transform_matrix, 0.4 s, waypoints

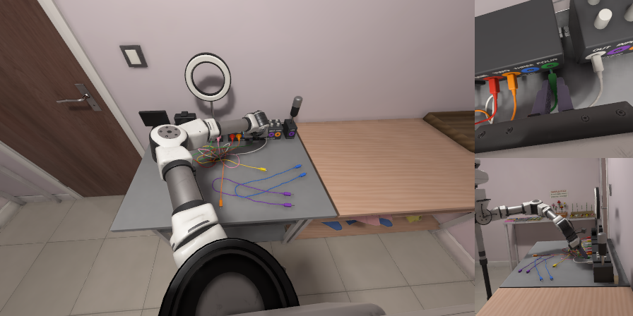R 891 -151 850, 53 -2 -85, -3 -100 0, 12. Base. Camera 249 -7 1413, 67 -6 -74, -9 -100 0
matrix: 0.847 -0.029 0.531 0.891 -0.023 -1.000 -0.018 -0.151 0.532 0.002 -0.847 0.850; gripper: 0.012
base: 0.000 0.000 0.000

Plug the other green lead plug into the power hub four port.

matrix: 0.846 -0.029 0.533 0.905 -0.022 -1.000 -0.019 -0.150 0.533 0.005 -0.846 0.849; gripper: 0.000
